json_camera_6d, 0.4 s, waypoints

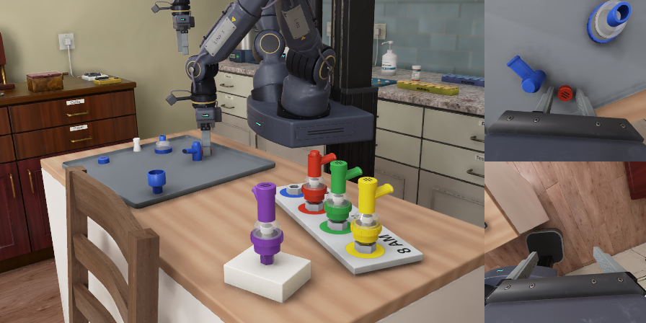R -211 -398 1890, 3 95 30, -25 -29 93, 110. L -99 -34 1457, 3 95 30, -13 -30 95, 43. Base. Camera 421, -3 -95 -30
{"right": {"position": [-0.211, -0.398, 1.890], "rotation": [-0.968, 0.103, -0.227, -0.247, -0.285, 0.926], "gripper": 0.110}, "left": {"position": [-0.099, -0.034, 1.457], "rotation": [-0.991, 0.065, -0.113, -0.128, -0.298, 0.946], "gripper": 0.043}, "base": [0.000, 0.000, 0.000]}

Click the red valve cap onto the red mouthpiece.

{"right": {"position": [-0.211, -0.398, 1.890], "rotation": [-0.968, 0.104, -0.227, -0.247, -0.285, 0.926], "gripper": 0.110}, "left": {"position": [-0.098, -0.034, 1.457], "rotation": [-0.991, 0.064, -0.113, -0.128, -0.297, 0.946], "gripper": 0.020}, "base": [0.000, 0.000, 0.000]}
